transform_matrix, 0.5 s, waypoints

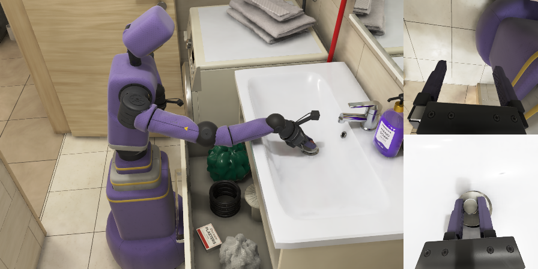R 651 -201 381, 75 9 -66, 13 -99 0, 19. L 109 265 141, 0 0 -100, 0 -100 0, 68. Camera 261 -1129 1299, 2 74 -67, 100 -7 -5
right matrix: 0.650 0.125 0.750 0.651 0.083 -0.992 0.094 -0.201 0.756 0.002 -0.655 0.381; gripper: 0.019
left matrix: 1.000 0.001 -0.002 0.109 0.001 -1.000 -0.002 0.265 -0.002 0.002 -1.000 0.141; gripper: 0.068

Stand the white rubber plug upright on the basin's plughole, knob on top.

right matrix: 0.643 0.125 0.755 0.651 0.078 -0.992 0.098 -0.202 0.762 -0.004 -0.648 0.375; gripper: 0.034
left matrix: 1.000 0.001 -0.001 0.109 0.001 -1.000 -0.002 0.265 -0.001 0.002 -1.000 0.141
